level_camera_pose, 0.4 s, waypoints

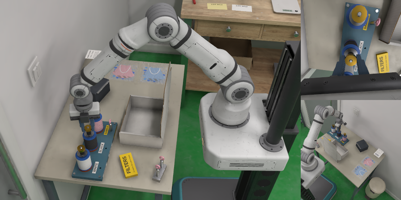R -248 1045 917, 0 100 0, 99 0 11, 27. Base. Camera 1182, 0 70 72, 100 0 0
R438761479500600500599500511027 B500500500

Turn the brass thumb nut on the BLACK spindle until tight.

R438761479500600500568500427019
